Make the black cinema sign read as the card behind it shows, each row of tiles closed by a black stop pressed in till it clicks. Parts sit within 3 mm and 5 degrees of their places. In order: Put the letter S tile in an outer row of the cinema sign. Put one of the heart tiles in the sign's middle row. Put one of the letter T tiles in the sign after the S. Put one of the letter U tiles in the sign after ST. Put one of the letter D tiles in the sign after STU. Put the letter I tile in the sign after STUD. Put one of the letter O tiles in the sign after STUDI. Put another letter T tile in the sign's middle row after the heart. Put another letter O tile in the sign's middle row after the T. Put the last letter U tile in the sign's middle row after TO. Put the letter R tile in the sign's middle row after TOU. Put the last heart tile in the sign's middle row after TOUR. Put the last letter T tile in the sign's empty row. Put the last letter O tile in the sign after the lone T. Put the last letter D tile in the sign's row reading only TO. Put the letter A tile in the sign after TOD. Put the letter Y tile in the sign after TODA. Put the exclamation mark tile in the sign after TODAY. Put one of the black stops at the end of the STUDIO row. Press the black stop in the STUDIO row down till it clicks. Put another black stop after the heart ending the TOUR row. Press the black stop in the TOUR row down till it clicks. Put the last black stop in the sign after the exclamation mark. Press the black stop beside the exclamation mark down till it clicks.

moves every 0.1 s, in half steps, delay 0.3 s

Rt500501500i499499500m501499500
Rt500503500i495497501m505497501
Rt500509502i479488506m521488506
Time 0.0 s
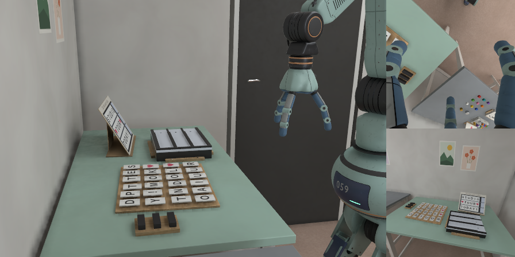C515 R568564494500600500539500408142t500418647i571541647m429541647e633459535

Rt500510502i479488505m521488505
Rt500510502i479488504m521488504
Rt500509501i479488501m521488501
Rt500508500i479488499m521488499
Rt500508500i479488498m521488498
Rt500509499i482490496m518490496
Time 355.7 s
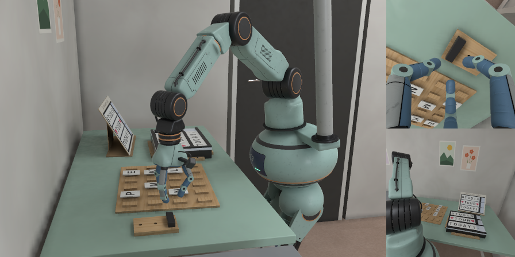C515 R485616492501600501402501482043t500473646i527515647m474515646e529504549

hold
hold
R496512500498502501500
R493522500
R494526499
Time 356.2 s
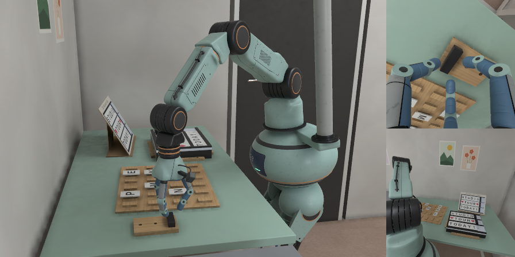C515 R485622490500600500402500482043t500473646i527515647m474515646e528509547

R496522498
R498520501
R500516500
R500510500
hold
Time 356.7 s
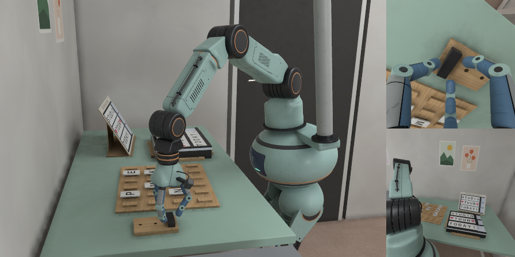C515 R484628490500600500401500483043t500473646i527515647m474515646e527513546

hold
hold
Rt500504501i497498501m503498501
hold
Rt500504501
Rt500504501i497498501m503498501
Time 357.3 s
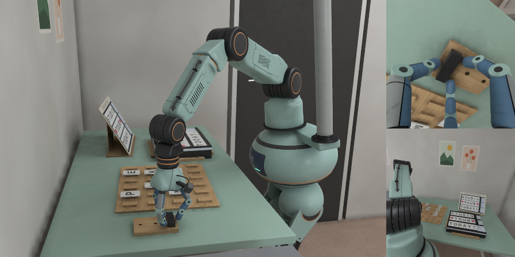C515 R484630490500600500401500483042t500474646i526515647m474515647e526513545

Rt500505500i496498500m503498500
Rt500506500i496498500m504498500
Rt500506499i495497499m505498499
Rt500507499i495497499m504498500
Rt500509498
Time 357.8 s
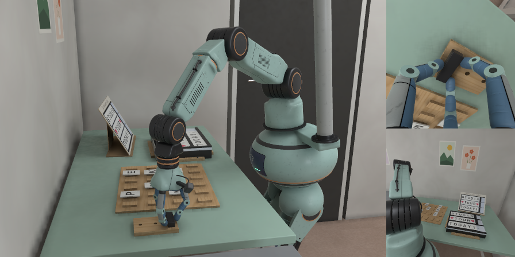C515 R484630490500600500401500483032t500479648i522513648m477513648e526513545

Rt500510496i497497499m501497500
Rt500512494i498497499
Rt500513494
hold
R500498500
R500482500
R500462500
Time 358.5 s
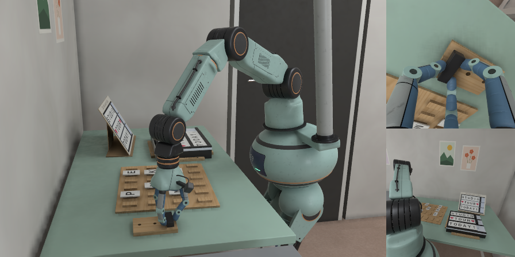C515 R484630490500600500401500483029t500483648i520515648m479515649e526513545

R500434504
R503418515
R503418541
R504432564500502500500
R505460566500512500500
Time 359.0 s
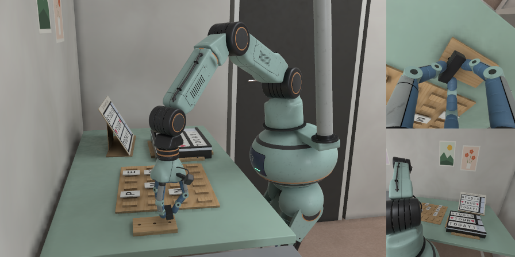C515 R484622490500600499401499483029t500484647i520516648m479516649e528508547

R504484557502524499500
R503498572502528499500
R505500592502524499500
R507500607502524499500
R507500607500524500500
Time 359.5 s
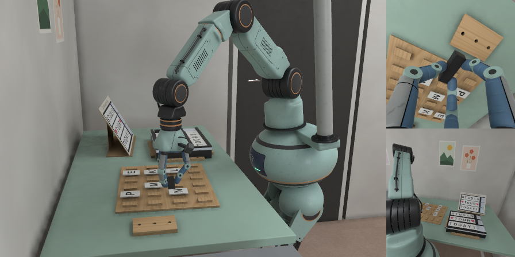C515 R485607504499600499400499492029t500484647i520516648m479516649e531492558

R507502607500524500500
R508500609502524499500
R507500607502524499500
R506500605502522499500
R506500605502522499500
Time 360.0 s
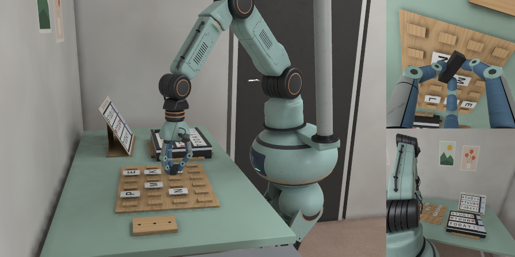C515 R486607532499600499401499515029t500485647i520516648m479516649e533482573

R507500607502524499500
R507500607502524499500
R508500604502524499500
R506500605503524501500
R507500607503522501500
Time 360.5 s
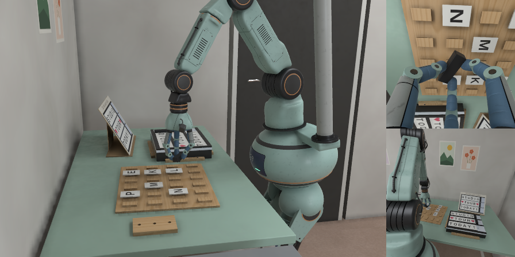C515 R489607564500600499408500539029t500485647i520516648m479516649e536473589

R507500607500522500500
R507500607500524500500
R506500608502524499500
R506500608503524501500
R507502607503524501500
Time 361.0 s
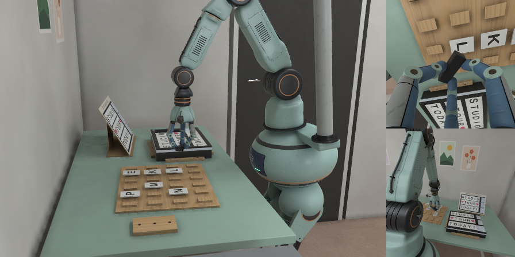C515 R491607590500600499417500556029t500485647i520516648m479516649e538471599

R506500605502524499500
R506500608502524499500
R506500608502524499500
R506500608502522499500
R505500607503522501500
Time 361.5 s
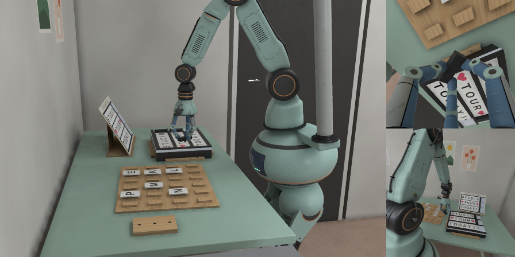C515 R493607619500600499432501573029t500485647i520516648m479516649e538470611

R506500608503524501500
R506500608502524499500
R506500608502524499500
R506500608502524499500
R506500605502524499500
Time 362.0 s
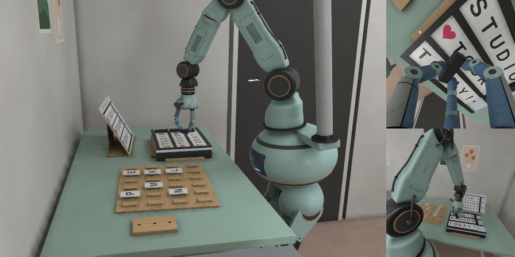C515 R494607648499600499450501587029t500485647i520516648m479516649e537472624

R504500602502524499500
R503502582503526501500
R503504560503524501500
R504516564502516499500
R503530572
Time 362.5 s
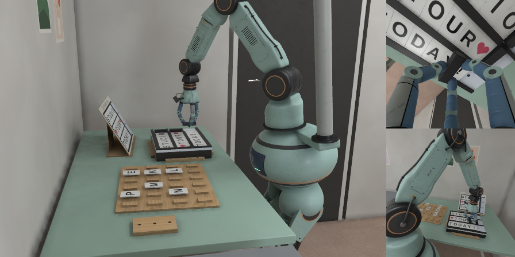C515 R496607677500600498471501596029t500485647i520516648m479516649e536477638

R502540551
R500538519
R501524502
hold
hold
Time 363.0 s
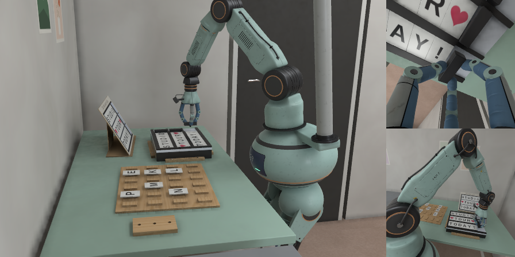C515 R497613694500600499482501598029t500485647i520516648m479516649e533484649

hold
R500500500508500502500
R501502497518500502500
R500504496518500502500
R498506497
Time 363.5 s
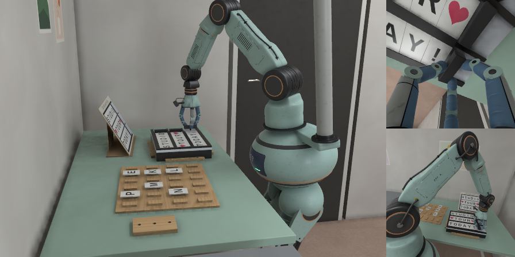C515 R497616694500600499482501598029t500485647i520516648m479516649e532486650

R498506501503500501500
R501508502
R500510500
R500512500
R500508500
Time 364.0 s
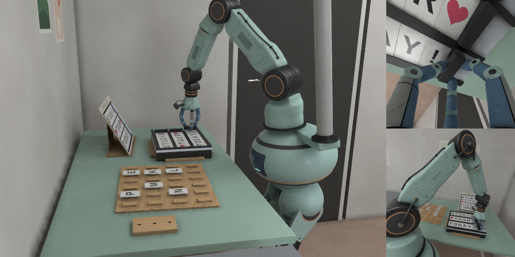C515 R497617694498600510482490598029t500485647i520516648m479516649e532484648

R500504500
hold
hold
Rt500496499i503502500m497502500
Ri504502500m496502500
Ri504502500m496502500
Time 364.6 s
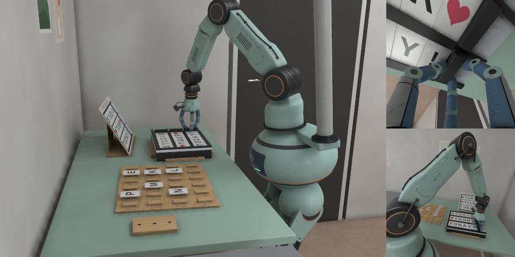C515 R497619694498600510482490598029t500485647i520516648m479516649e531485648

Rt500496499
Rt500495499i500499500m501499500
Rt500494501m501498500
Rt500494501i500498499m500498499
Ri502498499m498499499
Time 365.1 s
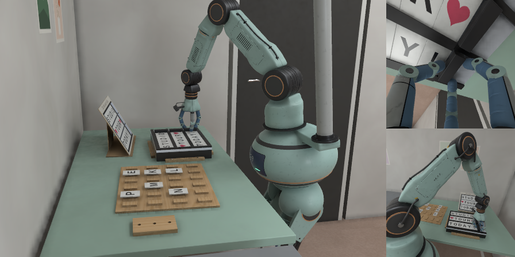C515 R497619694498600510482490598038t500480646i524518648m475518649e531486648

Rt500494501
Rt500494502m499499499
Rt500494502i500499500
hold
R500500500t500497502
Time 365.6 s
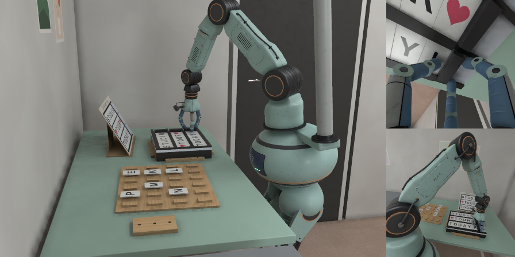C515 R497619694498600510482490598041t500474646i525516648m475516648e531485648

R501488502t500499501
R501476502498498501500t500501500i500499499
R503480491490498499500t500503499i500500499
R503492479482498498500i501500499
R501506483i501500500
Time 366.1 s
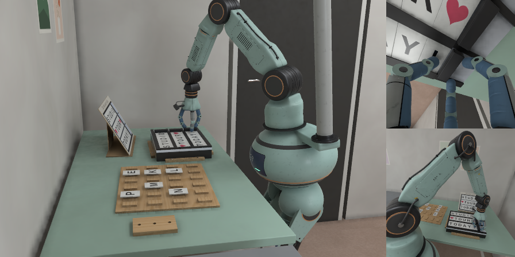C515 R497617694498600509482490598043t500470648i525516648m475515647e532485648

R500512493494500499500m499500499
R501512497
R500512500i501500500
R500518500i502500500m499499500
R502522499
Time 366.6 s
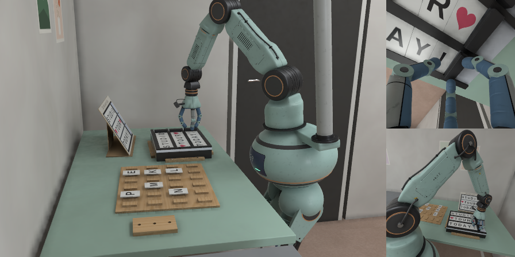C515 R498617691499600501481499598042t500473647i525515647m474515646e532485649

Ri501500501
hold
hold
R501502497i500500501m500500501
R502482499i500500501m501500500
R498452511t500499500i501500500m499500500
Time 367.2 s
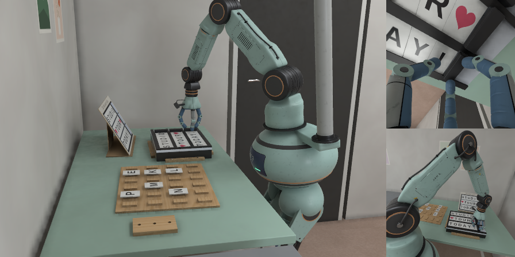C515 R498617691499600502481498598042t500473647i526514645m474514645e532485649

R494426528t500492500i506503500m494504501
R492418546t500487500i509506500m490506501
R490422559t500487500i509506501m490506501
R486426564t500491500i507505501m492504501
R488434558t500495499i505503500m495503500
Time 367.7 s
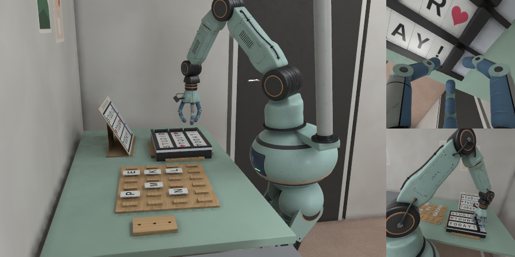C515 R497606695499600500481499598049t500468647i529516646m472516646e537480647

R491448544
R493466530t500498500
R496484517
Rt500499500
hold
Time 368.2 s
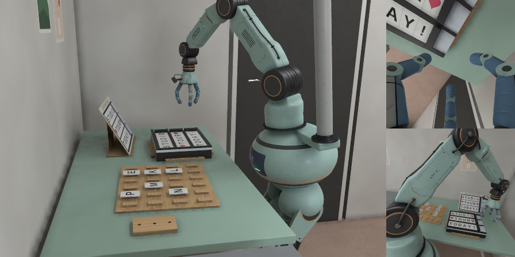C515 R494589709499600500481500598071t500456647i538522647m462522646e539480649

hold
hold
R500500500
hold
hold
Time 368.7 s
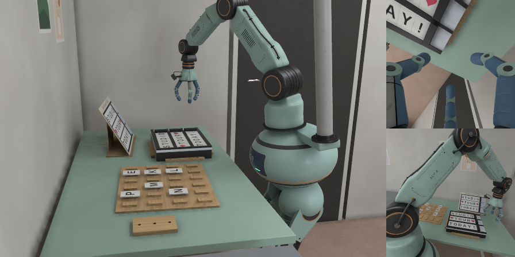C515 R494587711500600500481500598073t500455647i538522646m462522646e540480650

hold
hold
hold
hold
hold
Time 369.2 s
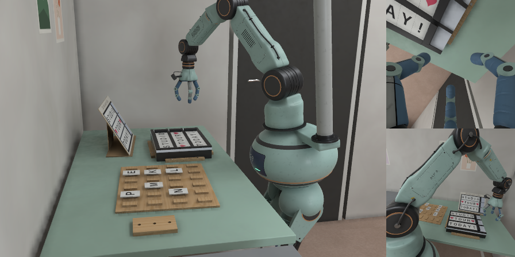C515 R494587711500600500481500598073t500455647i538522646m462522646e540480650

done
